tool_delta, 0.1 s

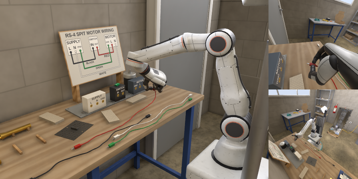R 111 494 1272, -8 91 41, 98 0 19, 0, tips 25 51 154, 26 79 156, 9 64 89, -14 61 80, -31 59 72. Base. Camera 1407, 0 36 93, 100 1 0

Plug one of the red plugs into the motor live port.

R511499505508501484500t501510496i502491495m500500500r500500500l501500500 B500500500
